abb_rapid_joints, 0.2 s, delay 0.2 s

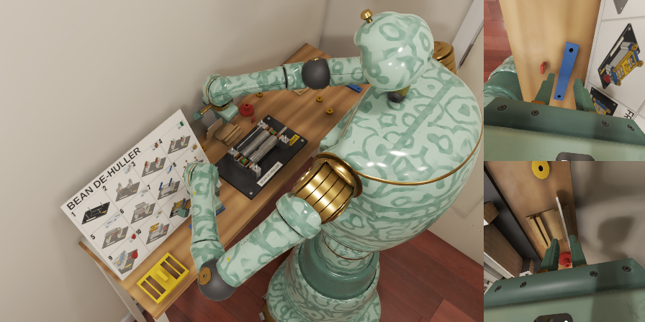R joints 64 -11 -69 43 71 -108 -5, 543 9 79, 17 -21 -96, 99 3 17, 20. L joints 22 51 -41 113 86 -110 158, 355 290 39, 0 -1 -100, 98 -18 0, 36. Torso joints 434. Base. Camera -138 708 1286, 36 -42 -83, -76 -65 0
T_ROB_R: MoveAbsJ [64.1,-11.3,-68.8,43.4,70.8,-108.4,-4.7], vmax, fine, tool0;
T_ROB_R: g_MoveTo 20.0;
T_ROB_L: MoveAbsJ [22.4,51.2,-41.5,113.1,85.9,-110.0,158.4], vmax, fine, tool0;
T_ROB_L: g_MoveTo 35.7;
Set_torso [434.1];
Set_base [0.0,0.0,0.0];

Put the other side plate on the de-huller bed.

T_ROB_R: MoveAbsJ [63.7,-11.9,-69.4,41.4,69.5,-105.9,-6.2], vmax, fine, tool0;
Set_base [-0.1,0.0,0.0];
